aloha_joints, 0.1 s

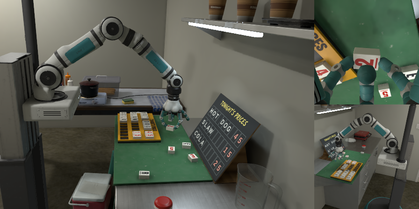R joints -6 46 87 0 47 88, 660 65 81, 0 0 -100, 14 -99 0, 96, tips 0 -119 127, 112 -36 129, 16 23 147, 13 -17 93, -26 -10 147. Torso joints 806. Base. Camera 365 -1251 653, 15 93 -32, 99 -14 5
[-0.106, 0.798, 1.526, 0.003, 0.819, 1.532, 0.61, 0.000, -0.119, 0.127, 0.112, -0.036, 0.129, 0.016, 0.023, 0.147, 0.013, -0.017, 0.093, -0.026, -0.010, 0.147, 0.806, 0.000, 0.000, 0.000]

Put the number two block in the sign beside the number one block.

[-0.108, 0.765, 1.586, 0.000, 0.792, 1.321, 0.51, 0.000, -0.118, 0.127, 0.112, -0.036, 0.130, 0.006, 0.015, 0.142, 0.013, -0.016, 0.093, -0.017, -0.004, 0.143, 0.806, 0.000, 0.000, 0.000]
